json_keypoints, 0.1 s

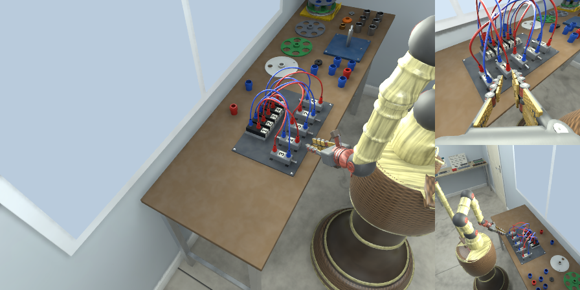R 364 -3 986, 53 -61 -58, -77 -64 -2, 23. Base. Camera 378 822 2012, 27 -57 -78, -95 -30 -11
{"arm": {"points": [300.0, 70.4, 1055.8, 380.6, 10.5, 986.5, 347.5, -17.2, 985.5]}, "base": [0.0, 0.0, 0.000]}

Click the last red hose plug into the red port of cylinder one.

{"arm": {"points": [275.3, 98.7, 1100.0, 363.1, 60.5, 1016.6, 299.3, 7.2, 1015.3]}, "base": [0.0, 0.1, 0.000]}
